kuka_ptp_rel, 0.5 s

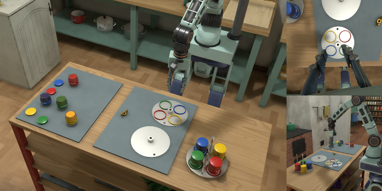R joints -10 21 -17 110 9 47 -25, 487 -30 1018, 5 0 -100, 24 -97 1, 46. Torso joints 397. Base. Camera 1589 257 1999, -68 -28 -68, -41 91 3

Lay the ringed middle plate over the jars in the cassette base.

PTP_REL {A1 4.89, A2 10.63, A3 2.98, A4 4.70, A5 4.80, A6 -12.80, A7 -14.01}
